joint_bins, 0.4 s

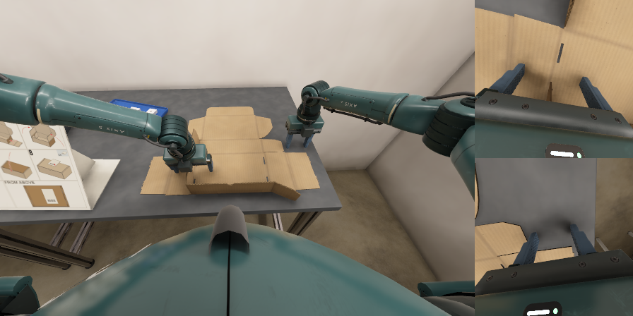R joints 83 34 -100 67 -90 75 -148, 568 -244 12, 0 0 -100, 2 -100 0, 59. L joints 101 31 -125 109 -106 56 -96, 457 130 23, 24 0 -97, 1 -100 0, 102. Torso joints 410. Base. Head -2 50. Camera 105 -2 484, 65 -2 -76, -3 -100 0

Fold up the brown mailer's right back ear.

128 127 128 126 128 128 127 138 120 126 125 123 121 123 130 255 128 128 128 128 128 128
